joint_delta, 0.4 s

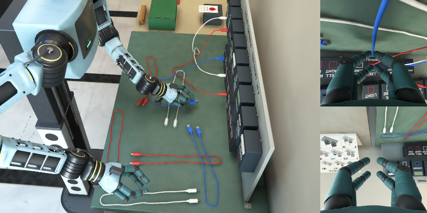R joints 69 122 -126 135 -62 -22 41, 331 -420 226, 85 0 -53, 0 100 1, 14, tips 19 -15 131, 19 15 131, -19 15 131, -19 -15 131. L joints -2 11 -47 88 -52 -58 -7, 469 101 59, 82 18 -54, -22 98 0, 2, tips 18 6 131, 19 -12 132, -19 -7 130, -19 5 130. Torso joints 900. Base. Camera 429 -842 1112, -6 64 -76, 100 9 0

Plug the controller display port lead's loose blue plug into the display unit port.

R500500500500501500499501t500499500i500501501m500501501r500499500 L469663580718680507357498t500493497i500514495m500508497r500492497 B500500500
